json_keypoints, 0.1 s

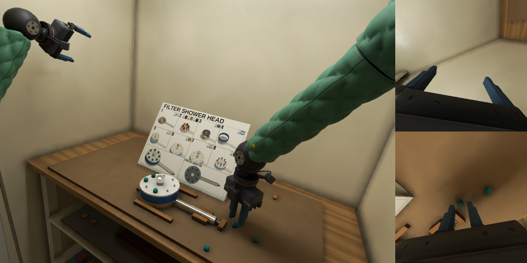R 288 -676 46, 0 0 -100, -86 -51 0, 29. L 664 -44 472, 93 -31 -22, 0 58 -82, 110. Base. Camera -244 -488 486, 95 -6 -32, -2 -99 12
{"right": {"points": [288.3, -675.9, 166.0, 309.1, -663.3, 46.0, 267.2, -688.1, 46.0]}, "left": {"points": [552.7, -7.8, 498.0, 663.8, -7.0, 418.8, 664.1, -81.9, 525.0]}, "base": [0.0, 0.0, 0.000]}

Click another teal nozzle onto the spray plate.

{"right": {"points": [288.5, -675.5, 154.5, 309.3, -662.9, 34.5, 267.4, -687.7, 34.5]}, "left": {"points": [553.4, -8.2, 497.9, 664.4, -7.3, 418.5, 664.8, -82.3, 524.7]}}
